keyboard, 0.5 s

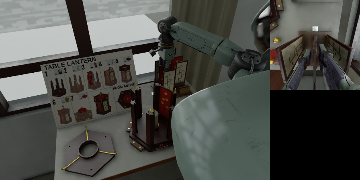R 133 521 807, 0 100 0, -29 0 96, 20. Base. Camera 653, -3 62 79, 100 4 0

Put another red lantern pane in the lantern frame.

> f3 x20
